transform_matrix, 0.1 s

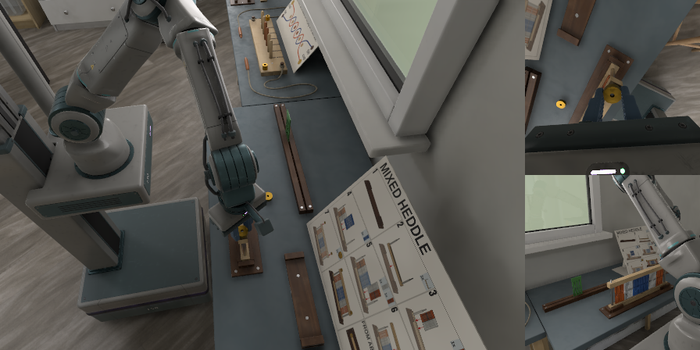R 415 -338 154, 0 1 -100, -85 -52 0, 25. Camera 409 -679 790, 10 60 -79, 98 -18 -1
matrix: 0.521 -0.854 0.000 0.415 -0.854 -0.521 0.007 -0.338 -0.006 -0.004 -1.000 0.154; gripper: 0.025

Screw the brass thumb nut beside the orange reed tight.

matrix: 0.521 -0.854 -0.012 0.415 -0.854 -0.521 0.004 -0.338 -0.010 0.008 -1.000 0.155; gripper: 0.036
